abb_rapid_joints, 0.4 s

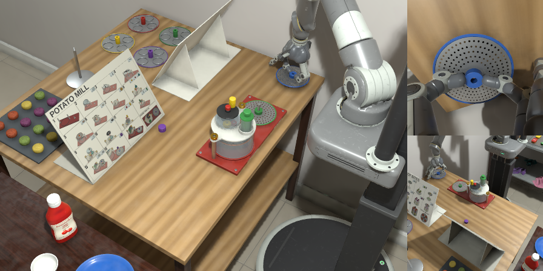R joints 36 55 -13 100 20 30 -51, 445 -403 24, 4 -2 -100, 91 -41 5, 25, tips 0 -27 157, 30 107 171, 0 21 160, -30 104 172. Torso joints 894. Camera -149 1188 1373, 38 -58 -72, -84 -55 0
MoveAbsJ [36.2,54.9,-13.2,99.9,19.5,29.9,-51.5], vmax, fine, tool0;
g_MoveTo 24.7;
Set_thumb [0.0,-26.9,157.3];
Set_index [30.3,107.3,170.6];
Set_middle [0.0,21.1,159.6];
Set_ring [-30.3,103.8,172.4];
Set_torso [894.1];

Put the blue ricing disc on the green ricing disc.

MoveAbsJ [36.1,54.6,-13.4,99.9,19.2,30.4,-51.4], vmax, fine, tool0;
g_MoveTo 9.9;
Set_thumb [0.0,-22.7,155.8];
Set_index [30.3,102.5,173.3];
Set_middle [0.0,13.3,156.4];
Set_ring [-30.3,99.8,174.0];
